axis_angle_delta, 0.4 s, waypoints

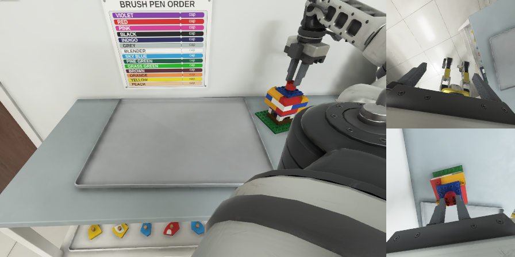R 170 -719 169, 0 0 -100, -83 56 0, 25. L 375 153 386, 0 0 -100, 0 -100 0, 110. Base. Head -53 41. Camera 91 -68 447, 46 -61 -65, -80 -60 0

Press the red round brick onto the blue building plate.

right position: 0.1 -0.3 -0.4; rotation: 0.12 0.08 -0.99 0.2; gripper: 2.3
left position: 0.0 0.0 0.0
base: 0.0 0.0 0.0
head: 0.1 0.0
